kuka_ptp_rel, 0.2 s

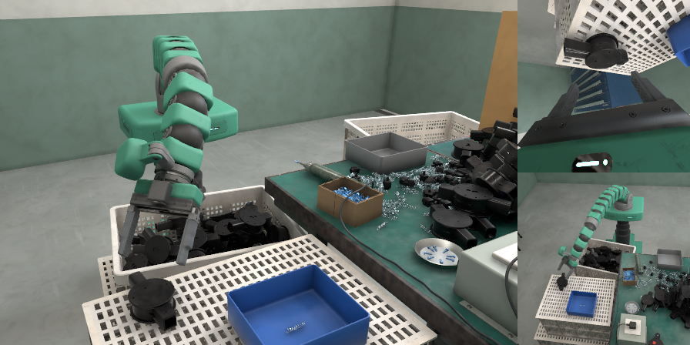R joints 25 26 -7 5 -29 14 46, 879 -335 56, 53 -48 -70, 67 74 0, 94. Torso joints 188. Camera 1513 -467 473, -81 43 -40, 46 89 0

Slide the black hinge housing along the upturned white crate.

PTP_REL {A1 -0.06, A2 0.68, A3 0.09, A4 -0.68, A5 -0.55, A6 0.11, A7 -0.09}
